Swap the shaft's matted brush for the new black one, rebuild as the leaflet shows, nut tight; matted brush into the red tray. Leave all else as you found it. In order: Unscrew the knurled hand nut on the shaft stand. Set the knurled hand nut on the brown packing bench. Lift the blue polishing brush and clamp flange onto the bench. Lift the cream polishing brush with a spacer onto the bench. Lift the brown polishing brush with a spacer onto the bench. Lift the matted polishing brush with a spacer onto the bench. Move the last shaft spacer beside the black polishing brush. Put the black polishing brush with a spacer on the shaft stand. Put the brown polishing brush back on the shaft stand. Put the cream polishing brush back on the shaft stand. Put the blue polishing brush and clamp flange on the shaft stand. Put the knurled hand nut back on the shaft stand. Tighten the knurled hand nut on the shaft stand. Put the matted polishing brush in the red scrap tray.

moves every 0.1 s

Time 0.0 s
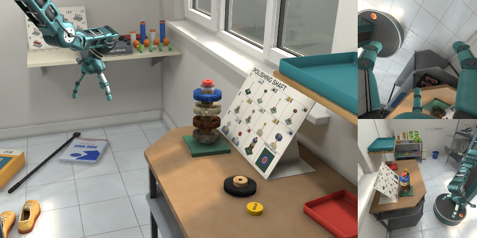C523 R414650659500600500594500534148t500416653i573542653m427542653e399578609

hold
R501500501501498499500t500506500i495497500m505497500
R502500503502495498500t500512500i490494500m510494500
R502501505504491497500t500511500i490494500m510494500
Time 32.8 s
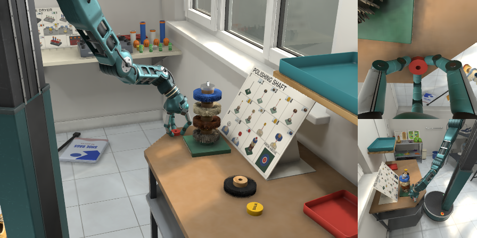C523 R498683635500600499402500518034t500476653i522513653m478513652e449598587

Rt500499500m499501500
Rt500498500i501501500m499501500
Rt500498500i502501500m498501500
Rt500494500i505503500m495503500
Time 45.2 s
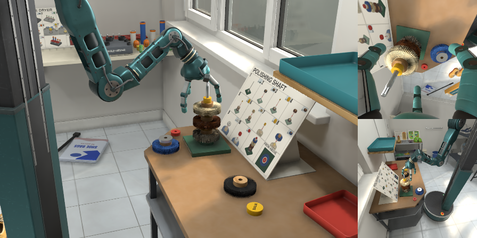C523 R517634598509599513401508513136t500424653i566538653m434538653e445608561

hold
hold
hold
R501504502
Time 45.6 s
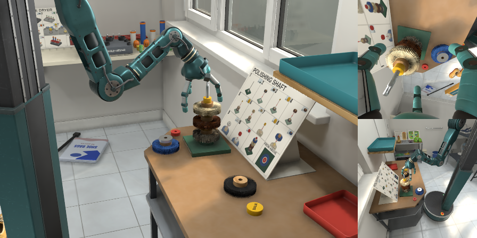C523 R518634598510599513401508513136t500424653i566538653m434538653e445608561

R502508505
R505515509
R507520511
R506521509
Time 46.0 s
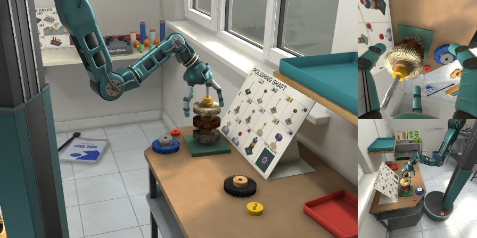C523 R520640601510599512401508513136t500424653i566538653m434538653e445607562

R504519506501499500500
R502515503
R501510501
R500505500
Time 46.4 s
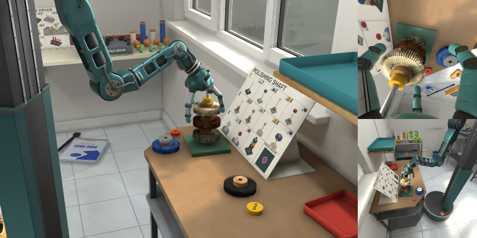C523 R521646603509599513401508512136t500424653i566538653m434538653e445607562

hold
hold
Rt500503500i498499500m502499500
Rt500508500i493496500m507496500
